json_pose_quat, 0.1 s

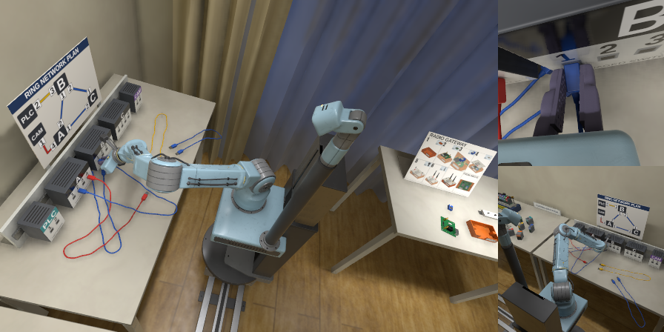R 712 16 67, 80 0 -61, -1 -100 -1, 15. Base. Camera 195 689 1105, -8 -63 -77, -96 -15 22
{"arm": {"position": [0.712, 0.016, 0.067], "rotation": [0.004, -0.896, 0.007, -0.444], "gripper": 0.015}, "base": [0.000, 0.000, 0.000]}

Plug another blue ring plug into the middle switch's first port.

{"arm": {"gripper": 0.030}}
